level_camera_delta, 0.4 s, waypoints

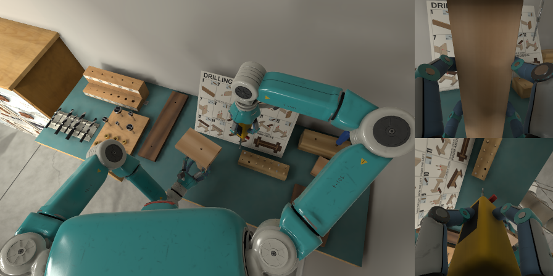R 68 667 364, 0 100 0, -69 0 -72, 34, tips 0 -25 121, 24 0 122, 0 23 122, -24 0 121. L -85 903 339, 58 0 81, 57 -71 -41, 79, tips 0 48 123, 45 0 122, 0 -45 122, -48 0 123. Base. Camera 1025, -6 90 44, 100 7 0

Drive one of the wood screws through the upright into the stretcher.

R460374490499500499485t500538471i452501452m501452451r547500451 L500500500500500500485t500460487i441493461m508560461r553493474 B500500500
